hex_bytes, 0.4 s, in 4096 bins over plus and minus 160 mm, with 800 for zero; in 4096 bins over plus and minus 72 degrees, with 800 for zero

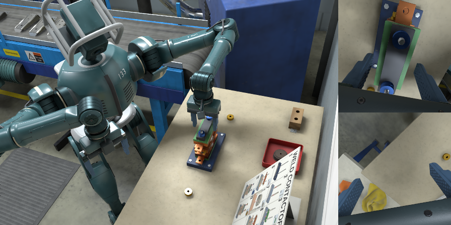R -270 799 644, 0 100 0, 80 0 60, 110. L 30 926 882, 0 100 0, -92 0 38, 68. Base. Camera 1076, -8 69 72, 99 11 0

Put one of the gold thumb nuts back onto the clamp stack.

800800800800800800000A018056FF8018057F39E9800800800
